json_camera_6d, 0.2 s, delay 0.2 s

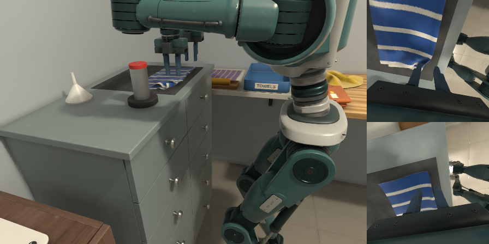R 35 -289 1062, 6 89 46, 94 11 -33, 30. L -38 -185 876, 5 88 47, 93 13 -33, 30. Base. Camera 1251, -6 -88 -47
{"right": {"position": [0.035, -0.289, 1.062], "rotation": [0.345, -0.447, 0.825, 0.937, 0.111, -0.331], "gripper": 0.030}, "left": {"position": [-0.038, -0.185, 0.876], "rotation": [0.354, -0.452, 0.819, 0.934, 0.126, -0.334], "gripper": 0.030}, "base": [0.000, 0.000, 0.000]}

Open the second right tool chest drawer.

{"right": {"position": [0.033, -0.311, 1.052], "rotation": [0.344, -0.448, 0.825, 0.937, 0.109, -0.332], "gripper": 0.030}, "left": {"position": [-0.040, -0.207, 0.865], "rotation": [0.354, -0.452, 0.819, 0.934, 0.125, -0.335], "gripper": 0.030}, "base": [0.000, 0.000, 0.000]}
